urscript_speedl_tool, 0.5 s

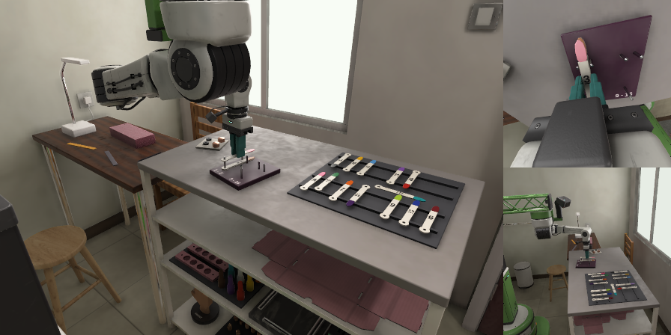R -49 411 962, -1 100 0, 66 0 -75, 15. Base. Camera 1321, -1 44 90, 100 1 0

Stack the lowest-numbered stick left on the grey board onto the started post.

speedl(in_tool([0.000, 0.001, 0.024, 0.00, 0.00, 0.00]), a=5)
rq_move(230)
set_base([0.000, 0.000, 0.000])
